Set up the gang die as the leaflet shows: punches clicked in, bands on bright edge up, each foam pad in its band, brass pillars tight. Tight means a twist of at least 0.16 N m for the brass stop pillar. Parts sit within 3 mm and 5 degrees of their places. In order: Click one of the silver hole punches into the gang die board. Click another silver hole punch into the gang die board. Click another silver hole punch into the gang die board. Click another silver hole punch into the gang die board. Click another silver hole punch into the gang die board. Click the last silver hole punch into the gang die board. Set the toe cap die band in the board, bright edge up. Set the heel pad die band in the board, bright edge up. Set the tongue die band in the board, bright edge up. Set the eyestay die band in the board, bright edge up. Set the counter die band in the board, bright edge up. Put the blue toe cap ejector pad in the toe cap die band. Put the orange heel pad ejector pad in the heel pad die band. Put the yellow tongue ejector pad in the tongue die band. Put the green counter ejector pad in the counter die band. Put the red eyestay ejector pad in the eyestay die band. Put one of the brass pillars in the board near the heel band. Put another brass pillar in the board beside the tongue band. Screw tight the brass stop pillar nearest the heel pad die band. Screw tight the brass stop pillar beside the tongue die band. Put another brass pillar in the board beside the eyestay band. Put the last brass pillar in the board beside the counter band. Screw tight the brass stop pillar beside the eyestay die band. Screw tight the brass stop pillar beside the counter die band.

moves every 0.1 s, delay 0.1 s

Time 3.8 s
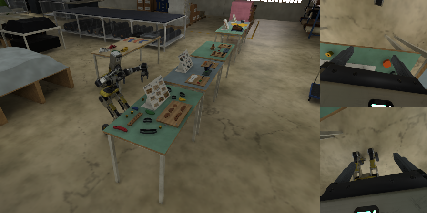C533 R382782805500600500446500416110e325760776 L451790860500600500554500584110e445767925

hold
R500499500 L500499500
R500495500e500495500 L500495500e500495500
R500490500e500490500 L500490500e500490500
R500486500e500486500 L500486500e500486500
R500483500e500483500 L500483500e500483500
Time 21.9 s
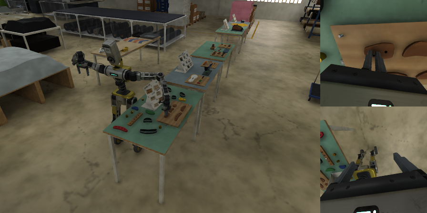C533 R299718741500600500410500544110e264697795 L521819701500600500566500575010e503731762

L500505500
hold
L500502500
L500499500
hold
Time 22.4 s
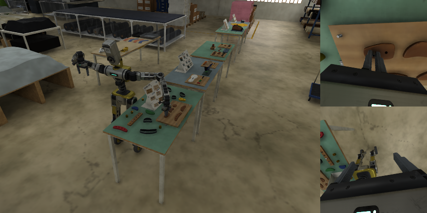C533 R299718741500600500410500544110e264697795 L521820700500600500566500575010e503731762

hold
hold
L500499500500500500514
L500499500500500500512
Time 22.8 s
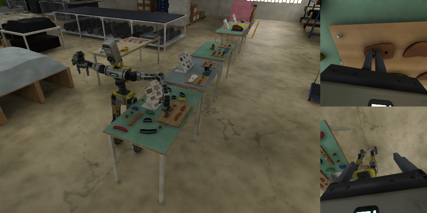C533 R299718741500600500410500544110e264697795 L521820700500600500566500575013e503731762

hold
hold
L500492500e500501504
L500478500e500497510
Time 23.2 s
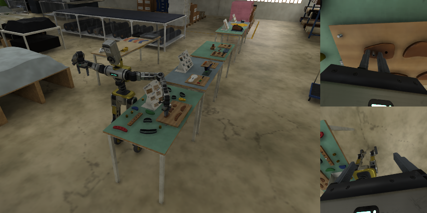C533 R299718741500600500410500544110e264696795 L521818700500600500566500575022e503731763

L488477498500492500500
L468488493500478500500
L453498488501467500505
L445501485501461500500e500498487
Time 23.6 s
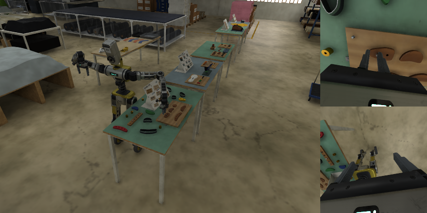C533 R299718741500600500410500544110e264696795 L509812698500600500542500591027e503728763

L442501485500458500497e500502484
L441501486500457500500e500504481
L441500485499458501500e499505476
L441501485500458501500
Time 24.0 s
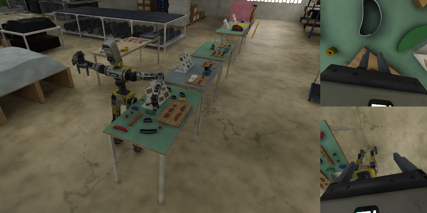C533 R299718741500600500410500544110e264696794 L483812691500600500481500598024e503729754

L441501486500458501500
L442501486500457500500
L442501485500457500500
L442501485500458500500
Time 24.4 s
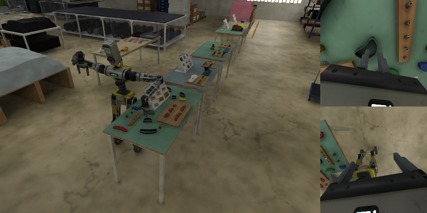C533 R299718741500600500410500544110e264697795 L455813684500600500422500562024e499731737

L442501485500458500500
L444501486500459500500
L452505488500465501500
L464509491499474501500
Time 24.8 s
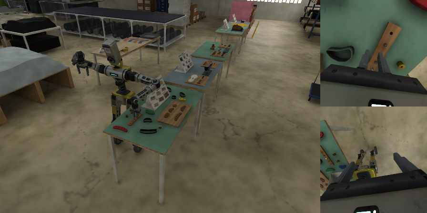C533 R299718741500600500410500544110e264697795 L434814678500600500401500517024e489733718

L478509495499483500500
L491505498
hold
hold
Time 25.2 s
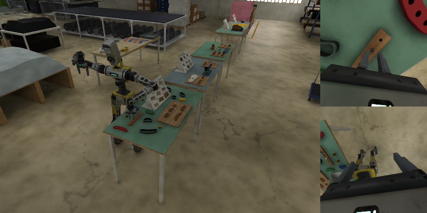C533 R299718741500600500410500544110e264697795 L428816677500600500400500502024e485734713

hold
hold
L501504500
L502508501
L502513501e497499496
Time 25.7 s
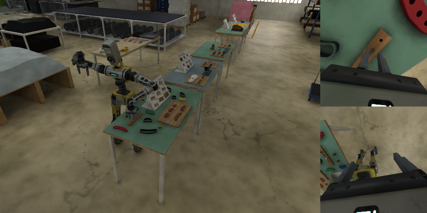C533 R299718741500600500410500544110e264697795 L429818677500600500400500502024e485735713

L500516500
L499512499
L500507500500500500476
hold
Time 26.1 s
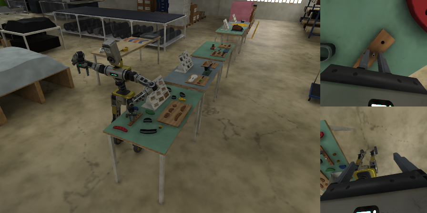C533 R299718741500600500410500544110e264696795 L429823677500600500400500502011e484735711

hold
hold
L501498500
L501486500
L503473501
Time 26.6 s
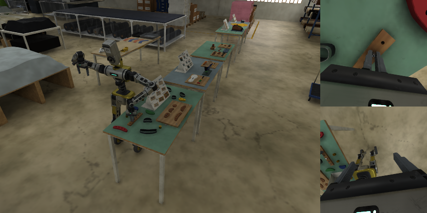C533 R299718741500600500410500544110e264696795 L429821677500600499400500502010e484735712

L519471507
L538478513
L552488517
L559495519
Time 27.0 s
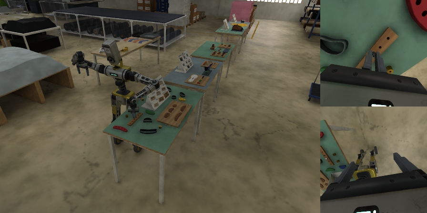C533 R299718741500600500410500544110e264696795 L440811681500600499400500502010e495732727

L560498520e520497555
L560500520e516498552
L560500520e510498549
L561500519e506497545
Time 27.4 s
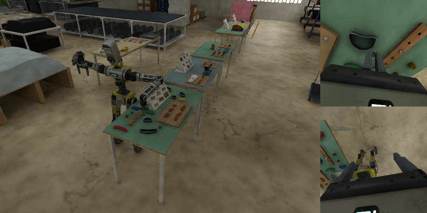C533 R299718741500600500410500544110e264697794 L466811690500600499400500502010e502730751

L560500519e503497541
L560500519e500498534
L560500520e499497529
L560500520e498498524
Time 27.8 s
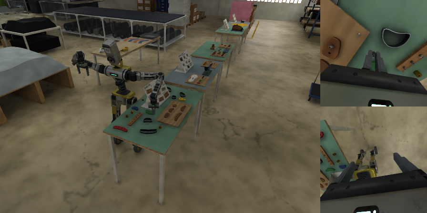C533 R299718741500600500410500544110e264697794 L493811698499600500400499502010e503729767

L560500519e498499518
L558501518e499503511
L546504515e500505505
L532508511
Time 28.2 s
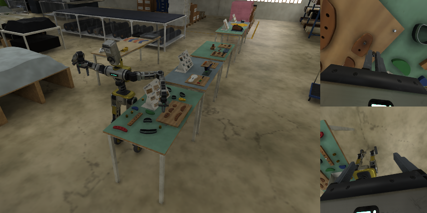C533 R299718741500600500410500544110e264696795 L518811706499600499400499502010e502730772

L516506505
L505502501
hold
hold
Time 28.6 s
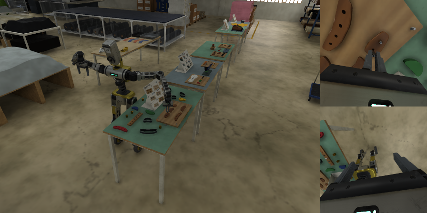C533 R299718741500600500410500544110e264697795 L524813709500600500400500502010e502731772

L500507500
L500514500
L500514500
L500511500
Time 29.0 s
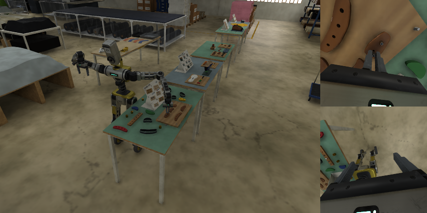C533 R299718741500600500410500544110e264697795 L524817709500600500400500502010e502732771

L500509500
L500508500
L500505500
hold
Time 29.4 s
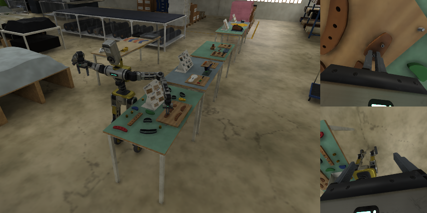C533 R299718741500600500410500544110e264696795 L524820709500600499400500502010e502733770

L499502500
L499500500
L499499500
hold
